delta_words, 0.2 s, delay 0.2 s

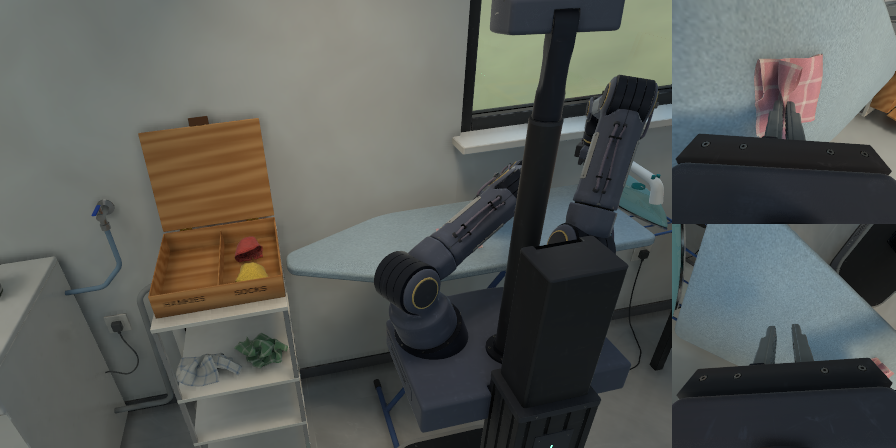R 702 704 1279, 0 100 0, -62 0 -78, 20. L 362 834 1245, -59 80 -3, -80 -59 -5, 4. Base. Camera 1745, -4 53 85, 100 7 0

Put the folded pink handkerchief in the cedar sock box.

R left 1 away 1 L right 1 tipaway 0 open 18 B500500500
